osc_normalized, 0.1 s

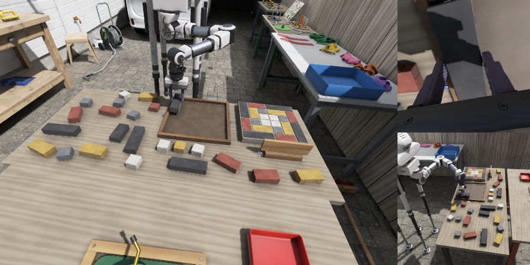R 641 107 865, 0 -1 -100, 1 100 -1, 49. Base. Camera 1476 270 1405, -74 -3 -68, -9 99 6

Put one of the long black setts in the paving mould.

[-0.006, -0.004, -0.030, 0.000, 0.000, 0.000, 0.29, 0.000, 0.000, 0.000]
